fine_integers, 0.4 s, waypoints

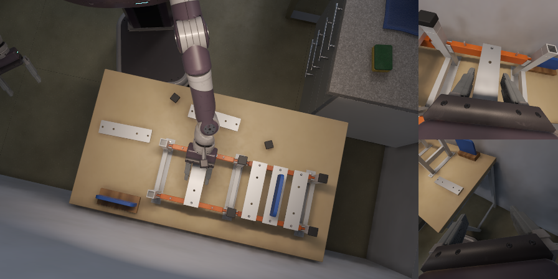R 393 -353 167, 64 30 -70, 42 -91 0, 94. L 730 230 151, 72 -19 -67, -25 -97 1, 59. Base. Camera 781 271 1522, -13 0 -99, 4 100 0
39316,-35281,16706,-26890,-5969,-11191,9400,73025,23028,15122,27531,-3523,12208,5907,0,0,0

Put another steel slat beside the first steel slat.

39301,-35277,16713,-26889,-5973,-11206,9400,70737,23891,18446,28303,-1258,12567,7207,9,15,2
